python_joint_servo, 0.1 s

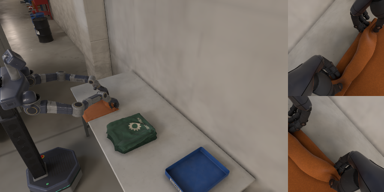R joints 16 75 -92 44 70 -43 18, 706 -105 26, -1 -1 -100, 96 28 -2, 18, tips 15 30 124, 21 63 125, 4 64 125, -13 63 122, -28 65 109. L joints 14 73 -83 45 65 -53 17, 685 84 31, -10 3 -99, -95 30 11, 16, tips 15 -31 124, 21 -62 126, 4 -63 125, -12 -61 121, -27 -64 109. Torso joints 550. Base. Camera 215 -1534 1231, 41 70 -59, 86 -51 -1
right.servo_j([0.284, 1.316, -1.606, 0.771, 1.221, -0.753, 0.321])
right.gripper.move(0.018)
right.move_thumb(0.015, 0.030, 0.124)
right.move_index(0.021, 0.063, 0.125)
right.move_middle(0.004, 0.064, 0.125)
right.move_ring(-0.013, 0.063, 0.122)
right.move_little(-0.028, 0.065, 0.109)
left.servo_j([0.239, 1.279, -1.444, 0.782, 1.129, -0.927, 0.290])
left.gripper.move(0.016)
left.move_thumb(0.015, -0.031, 0.124)
left.move_index(0.021, -0.062, 0.126)
left.move_middle(0.004, -0.063, 0.125)
left.move_ring(-0.012, -0.061, 0.121)
left.move_little(-0.027, -0.064, 0.109)
torso.move(0.550)
base.move(0.000, 0.000, 0.000)

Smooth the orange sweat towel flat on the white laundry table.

right.servo_j([0.283, 1.314, -1.606, 0.773, 1.220, -0.747, 0.312])
right.gripper.move(0.030)
right.move_thumb(0.015, 0.024, 0.124)
right.move_index(0.022, 0.069, 0.125)
right.move_middle(0.004, 0.069, 0.125)
right.move_ring(-0.013, 0.069, 0.122)
right.move_little(-0.028, 0.071, 0.109)
left.servo_j([0.191, 1.290, -1.424, 0.712, 1.166, -0.941, 0.223])
left.gripper.move(0.037)
left.move_thumb(0.014, -0.019, 0.124)
left.move_index(0.021, -0.072, 0.126)
left.move_middle(0.004, -0.072, 0.125)
left.move_ring(-0.012, -0.071, 0.121)
left.move_little(-0.027, -0.075, 0.109)
